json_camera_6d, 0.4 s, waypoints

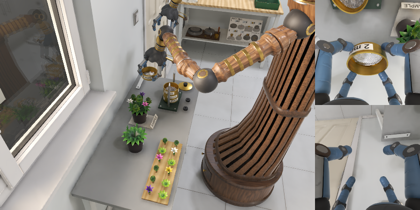R 38 -532 1772, -36 63 69, -85 10 -52, 111, tips 0 -65 178, 64 0 178, 0 66 179, -65 0 178. L -48 -201 1548, -33 65 68, 46 74 -49, 98, tips 0 59 178, 59 0 178, 0 -59 179, -58 0 179. Camera 1098, 2 -75 -66
{"right": {"position": [0.038, -0.532, 1.772], "rotation": [0.397, 0.772, -0.497, -0.846, 0.098, -0.524], "gripper": 0.111, "thumb": [0.000, -0.065, 0.178], "index": [0.064, 0.000, 0.178], "middle": [0.000, 0.066, 0.179], "ring": [-0.065, 0.000, 0.178]}, "left": {"position": [-0.048, -0.201, 1.548], "rotation": [0.825, -0.151, 0.545, 0.459, 0.741, -0.490], "gripper": 0.098, "thumb": [0.000, 0.059, 0.178], "index": [0.059, 0.000, 0.178], "middle": [0.000, -0.059, 0.179], "ring": [-0.058, 0.000, 0.179]}}

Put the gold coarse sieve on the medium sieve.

{"right": {"position": [0.038, -0.532, 1.771], "rotation": [0.397, 0.772, -0.496, -0.846, 0.098, -0.524], "gripper": 0.110, "thumb": [0.000, -0.065, 0.178], "index": [0.065, 0.000, 0.178], "middle": [0.000, 0.065, 0.179], "ring": [-0.065, 0.000, 0.178]}, "left": {"position": [0.045, -0.220, 1.540], "rotation": [0.828, -0.153, 0.540, 0.460, 0.736, -0.496], "gripper": 0.083, "thumb": [0.000, 0.048, 0.176], "index": [0.043, 0.000, 0.175], "middle": [0.000, -0.043, 0.175], "ring": [-0.043, 0.000, 0.175]}}
